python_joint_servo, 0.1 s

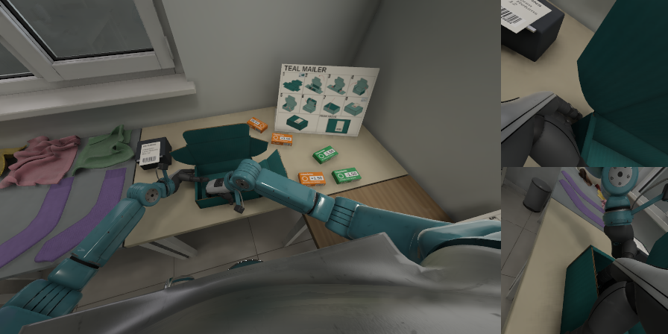R joints 30 12 -54 93 32 -61 -8, 400 41 25, 0 0 -100, 47 88 0, 50, tips 18 3 126, 15 92 127, 6 44 74. L joints 23 29 -39 86 52 -35 81, 511 97 42, 11 -92 -39, -78 -32 54, 67, tips 14 9 123, 15 -104 124, 6 -42 74. Torso joints 352. Base. Head -13 56. Camera 121 -15 617, 55 -12 -82, -22 -98 0
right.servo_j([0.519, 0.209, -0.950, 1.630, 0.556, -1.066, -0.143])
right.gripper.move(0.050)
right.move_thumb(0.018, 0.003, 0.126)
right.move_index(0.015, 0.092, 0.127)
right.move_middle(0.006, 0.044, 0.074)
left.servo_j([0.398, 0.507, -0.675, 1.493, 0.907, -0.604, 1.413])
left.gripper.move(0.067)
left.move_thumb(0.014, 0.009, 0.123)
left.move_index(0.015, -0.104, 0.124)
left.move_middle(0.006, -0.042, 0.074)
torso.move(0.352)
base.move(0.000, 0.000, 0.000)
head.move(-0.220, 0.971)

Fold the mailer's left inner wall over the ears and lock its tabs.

right.servo_j([0.501, 0.234, -0.941, 1.617, 0.553, -1.032, -0.149])
right.gripper.move(0.006)
right.move_thumb(0.017, 0.035, 0.122)
right.move_index(0.016, 0.064, 0.127)
right.move_middle(0.006, 0.043, 0.071)
left.servo_j([0.387, 0.504, -0.689, 1.481, 0.942, -0.568, 1.365])
left.gripper.move(0.052)
left.move_thumb(-0.003, -0.001, 0.123)
left.move_index(0.015, -0.105, 0.124)
left.move_middle(0.006, -0.041, 0.079)
torso.move(0.351)
